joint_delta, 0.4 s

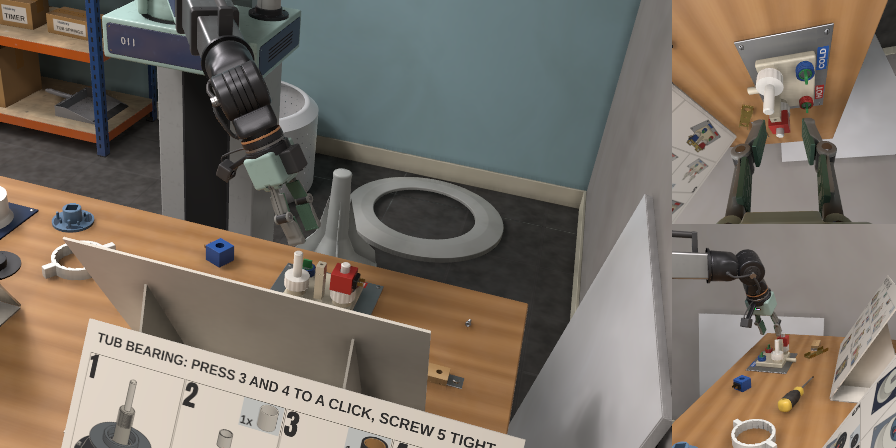R joints -34 85 92 92 24 -66 -53, 596 474 125, 7 49 -87, -99 14 1, 41. Torso joints 663. Base. Camera 1582 765 752, -83 -20 -51, -28 96 8

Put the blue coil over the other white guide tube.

R562487452452482530545514 B500500500
